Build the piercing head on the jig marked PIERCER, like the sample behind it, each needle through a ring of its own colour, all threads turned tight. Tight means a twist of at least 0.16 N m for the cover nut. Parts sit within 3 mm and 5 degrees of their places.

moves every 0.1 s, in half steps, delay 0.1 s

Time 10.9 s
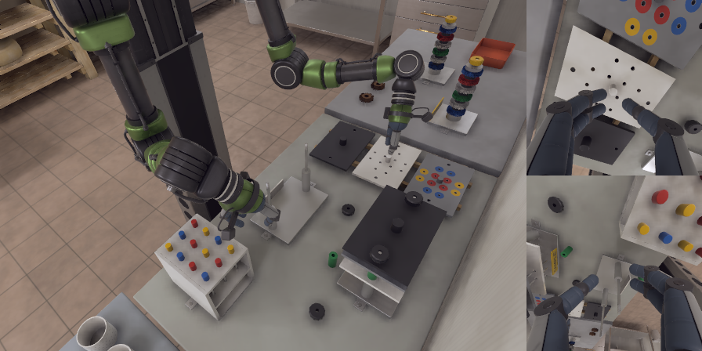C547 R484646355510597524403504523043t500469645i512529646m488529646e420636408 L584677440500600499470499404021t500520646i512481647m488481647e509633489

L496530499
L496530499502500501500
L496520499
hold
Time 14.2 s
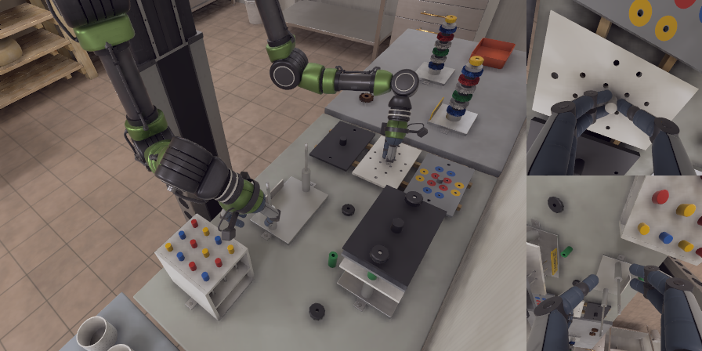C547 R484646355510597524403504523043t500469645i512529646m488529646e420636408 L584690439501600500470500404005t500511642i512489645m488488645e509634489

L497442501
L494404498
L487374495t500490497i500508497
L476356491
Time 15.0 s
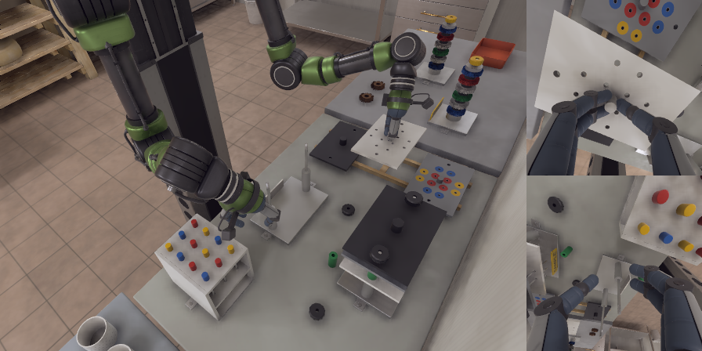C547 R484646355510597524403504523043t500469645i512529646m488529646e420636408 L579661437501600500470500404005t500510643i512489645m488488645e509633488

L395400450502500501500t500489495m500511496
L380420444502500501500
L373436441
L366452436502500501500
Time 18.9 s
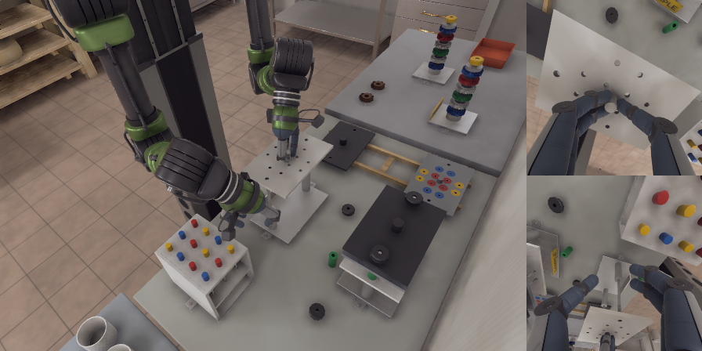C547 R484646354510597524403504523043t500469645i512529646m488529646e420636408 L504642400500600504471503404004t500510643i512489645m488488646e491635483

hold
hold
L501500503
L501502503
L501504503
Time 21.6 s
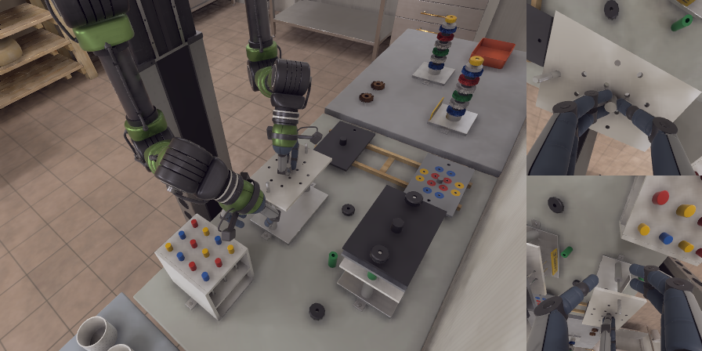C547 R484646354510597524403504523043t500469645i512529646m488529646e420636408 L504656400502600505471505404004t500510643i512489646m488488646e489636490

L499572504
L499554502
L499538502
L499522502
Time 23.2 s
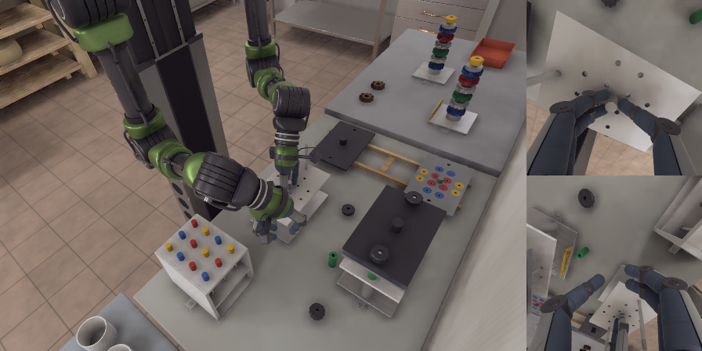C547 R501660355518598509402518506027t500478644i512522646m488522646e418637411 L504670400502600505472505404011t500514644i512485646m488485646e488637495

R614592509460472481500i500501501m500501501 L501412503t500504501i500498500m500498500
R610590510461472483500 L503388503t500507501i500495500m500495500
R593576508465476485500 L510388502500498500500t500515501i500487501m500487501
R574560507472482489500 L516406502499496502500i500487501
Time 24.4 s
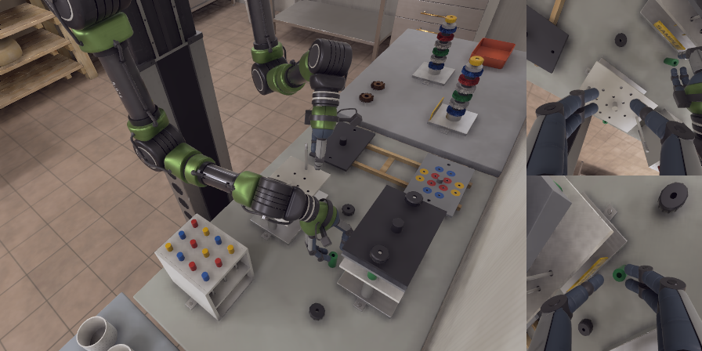C547 R529682356533593483407528475029t500477645i512522647m488522647e422636409 L526646401492600500490499400043t500531645i512471647m488470646e495635483

L630500569494462521500
L624504579497462520500
L616506589497464520500
L608506594499466521500
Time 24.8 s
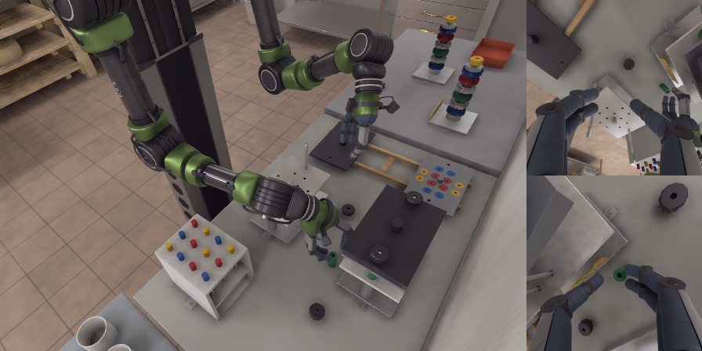C547 R529682356533593482407528475029t500477645i512522647m488522647e422636409 L549646412479598493513496401043t500531645i512470647m488470646e503634484

L588506585500472517500
L566504570501478513500
L538504546
hold
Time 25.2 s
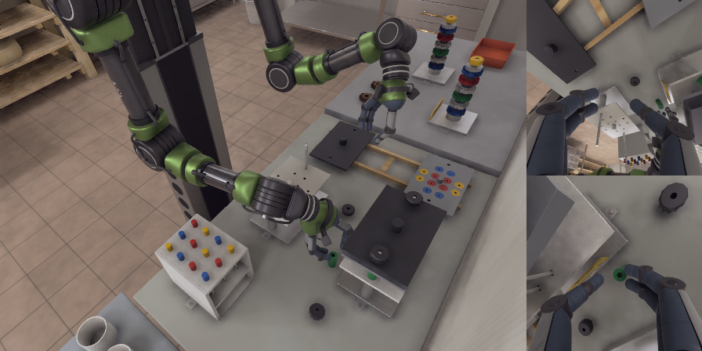C547 R529682356533593482407528475029t500477645i512522647m488522647e422636409 L563647424471595489528497404043t500531645i512470647m488470646e507634486

L505500510500498500500
hold
hold
hold
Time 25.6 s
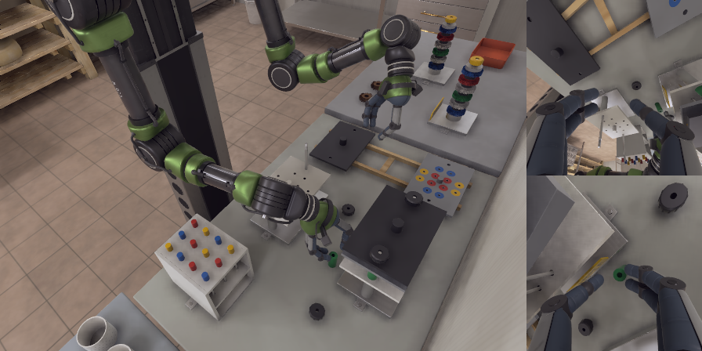C547 R529682356533593482407528475029t500477645i512522647m488522647e422636409 L564647426471595488530498405043t500531645i512470647m488470646e508634486

hold
hold
L498498499
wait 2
R497520501 L498498499
R497538501
R497546501
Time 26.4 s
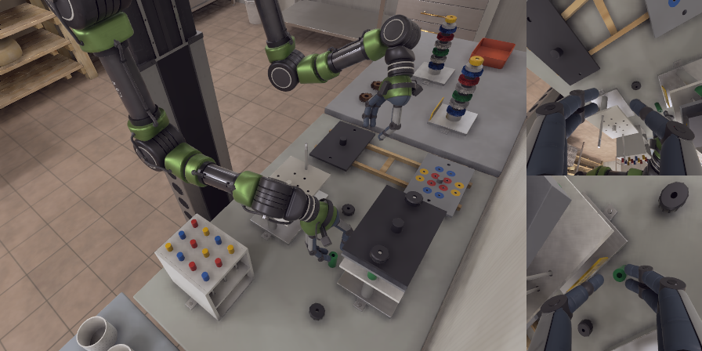C547 R529684356533593482407528475029t500477645i512522647m488522647e422636409 L565647426471595488530498405043t500531645i512470647m488470646e508634486

R497540501
R498526499
hold
L497500501
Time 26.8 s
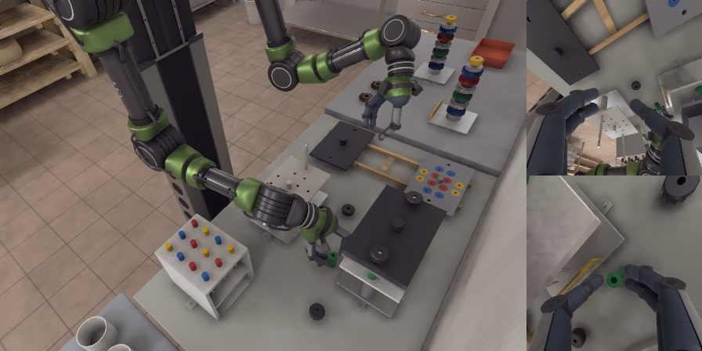C547 R529690356533593482407528475029t500477645i512522647m488522647e422636409 L565647426471595488530498405043t500531645i512470647m488470646e508634486

hold
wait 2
R499496502t500503500i500497500m500497500
Rt500503499i500497499m500497499
R501494503t500503500i500496500m500496500
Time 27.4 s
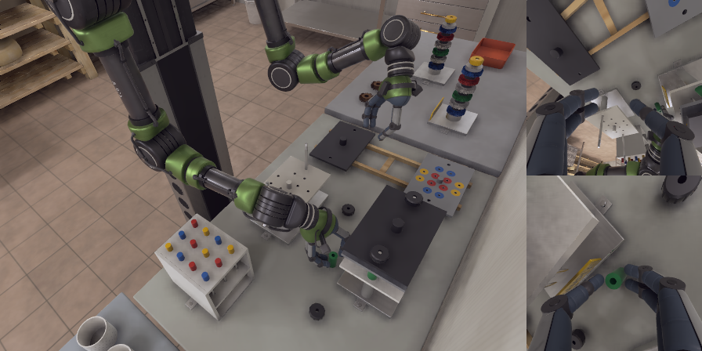C547 R529690356533593482407528475025t500479645i512521647m488521647e422636409 L564647426471595488530498405043t500531645i512470647m488470646e508634486

Rt500504500i500495500m500495500
R499498502
Rt500504500i500495500m500495500
Rt500499500i500495500m500499500
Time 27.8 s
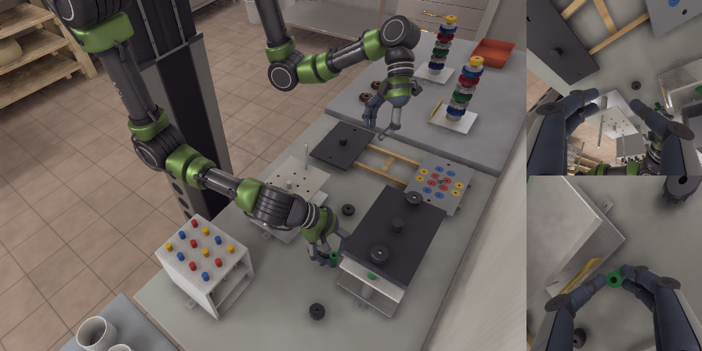C547 R529689356533593482407528475018t500482645i512516647m488517647e422636409 L564647426471595488530498405043t500531645i512470647m488470646e508634486

Rt500499500i500495500
Rt500503499i500498499m500497499
Rt500509497i500497498m500494498
Ri500498498
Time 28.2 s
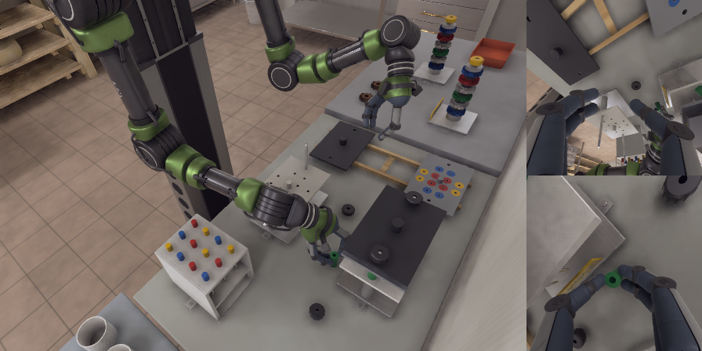C547 R529690356533593482407528475016t500482645i512514647m488516647e422636409 L564647426471595488530498405043t500531645i512470647m488470646e508634486

Rt500506499m500496499
Rt500505498i500495498m500495498
R499494502t500506498i500494498m500494498
R497474501
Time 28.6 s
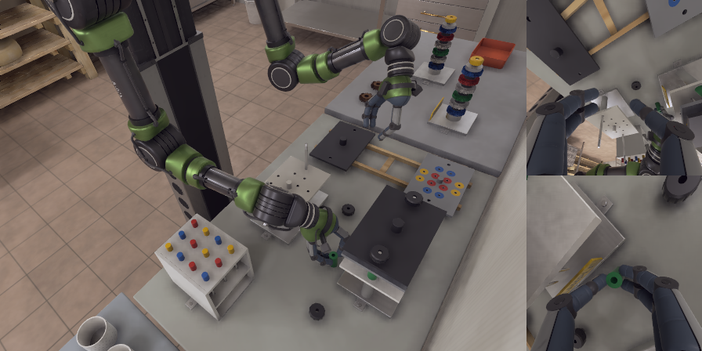C547 R529690356533593482407528475014t500484645i512515646m488515646e422636409 L564647426471595488530498405043t500531645i512470647m488470646e508634486

R499448504m500494498
R495416518502498501500
R493394536501496503500
R487390563502492507500
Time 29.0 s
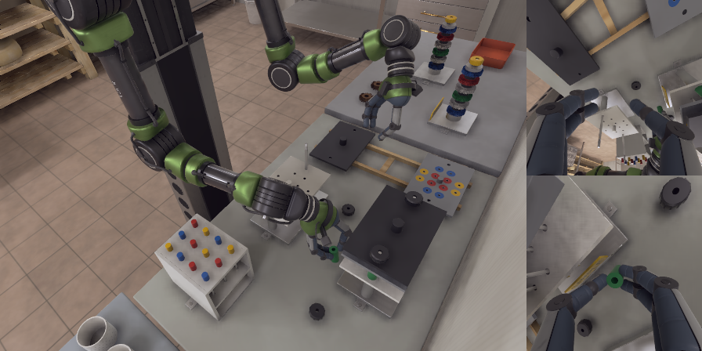C547 R529679358533593483408528474014t500484644i512515646m488515646e421636409 L564647426471595488530498405043t500531645i512470647m488470646e508634486

R482394587500490511500
R477404605501488513500t500506498i500493498m500494498
R476410613501486513500t500508498
R476412615504486512500t500509497i500492497m500493497
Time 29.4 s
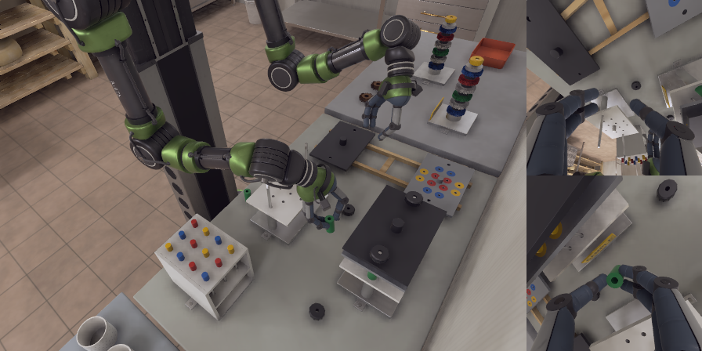C547 R527665370529595485408523470013t500484644i512514646m488514646e419637411 L564647426471595488530498405043t500531645i512470647m488470646e508634486

R476412615504486512500
R476414615504486512500t500508497
R476414615504486512500
R478414616504486512500
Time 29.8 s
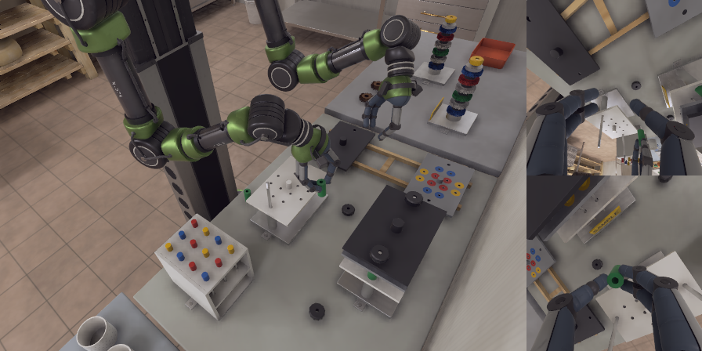C547 R523650390523597488409517462013t500485644i512514646m488514646e419637411 L564647426471595488530498405043t500531645i512470647m488470646e508634486

R478412616504486512500
R478414616504486512500
R477418611504486512500
R478438597505486510500
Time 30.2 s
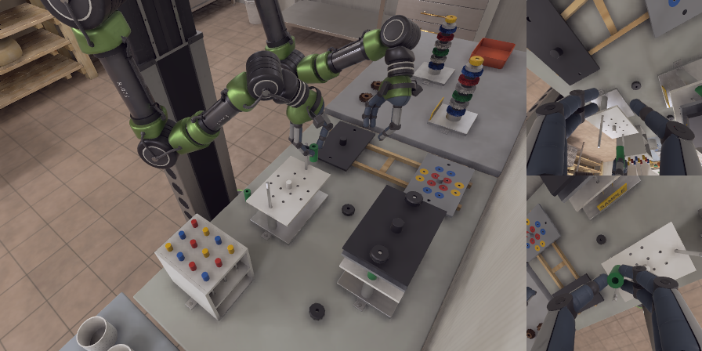C547 R520637408518598491411512456013t500485644i512514646m488514646e425636411 L564647426471595488530498405043t500531645i512470647m488470646e508634486

R482464576503490508500
R488498549502494505500
R492524527503496503500t500506498m500494498
R495528513t500504499i500494498m500495499
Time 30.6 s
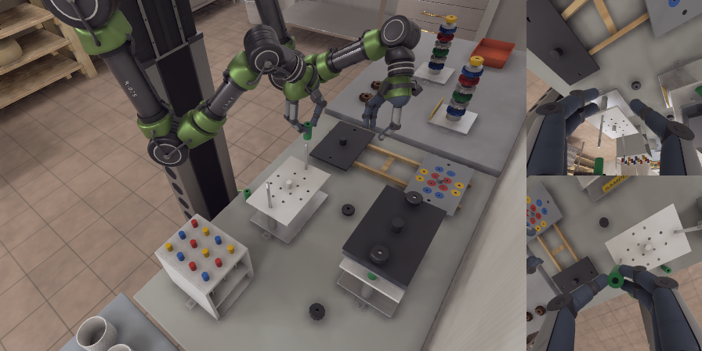C547 R518634418514599493413509452013t500485644i512514646m488514646e428636412 L565647426471595488530498405043t500531645i512470647m488470646e508634486

R496520505
hold
Rm500495498
hold
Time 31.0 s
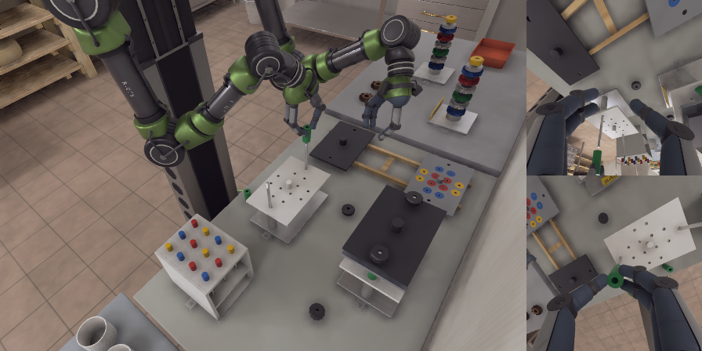C547 R517637419514599494413510451013t500484645i512514646m488514647e426636412 L564647426471595488530498405043t500531645i512470647m488470646e508634486

hold
R498502499499500497500
R496504499498500493500
R494506498499500491500
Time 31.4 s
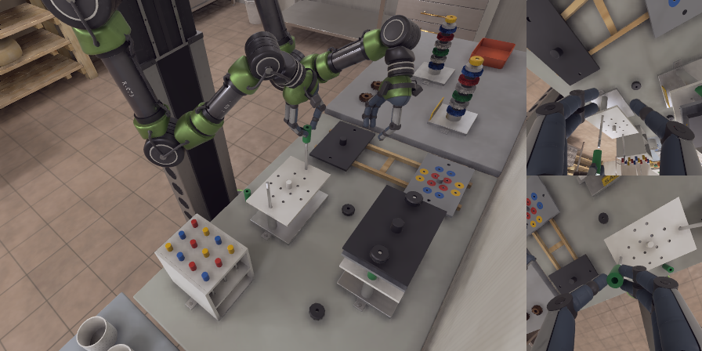C547 R518637419515599494413510451013t500484645i512514646m488514646e425636412 L565648426471595488530498405043t500531645i512470647m488470646e508634486

R494504498499500491500
hold
hold
R497500501
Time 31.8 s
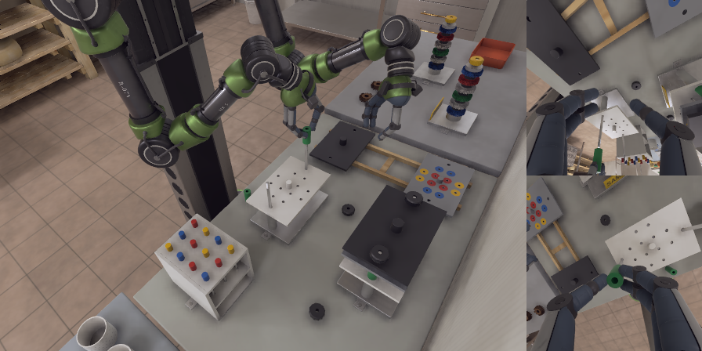C547 R517638418519598494414513451013t500484645i512514646m488514646e422636412 L564647426471595488530498405043t500531645i512470647m488470646e508634486

hold
R497500501
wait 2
R497504501
R497508501
R497510501
R497508501
